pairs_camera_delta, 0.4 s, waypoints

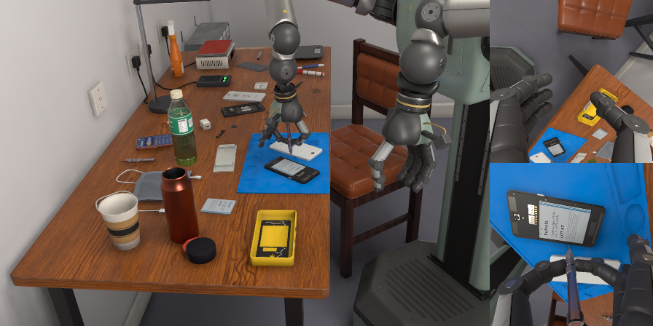R 128 -54 1499, 13 82 55, -86 -19 48, 5, tips 0 -13 129, 23 81 144, 0 10 131, -23 81 144. L 288 34 1012, -8 90 42, -91 10 -40, 52, tips 0 36 145, 23 -34 146, 0 -34 146, -23 -34 146. Base. Camera 770, -8 -87 -49

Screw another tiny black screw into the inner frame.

R: position x=+0 y=+1 z=-2 rotation rx=-2.4 ry=-26.7 rz=-15.2 grip=-5 thumb thumb_x=+0 thumb_y=+22 thumb_z=-17 index index_x=+0 index_y=+1 index_z=+0 middle middle_x=+0 middle_y=-33 middle_z=-33 ring ring_x=+0 ring_y=+1 ring_z=+0 | L: position x=+1 y=+0 z=+1 grip=+1 thumb thumb_x=+0 thumb_y=+0 thumb_z=+0 index index_x=+0 index_y=+0 index_z=+0 middle middle_x=+0 middle_y=+0 middle_z=+0 ring ring_x=+0 ring_y=+0 ring_z=+0 | base forward=+0 left=+0 turn_left=+0.0
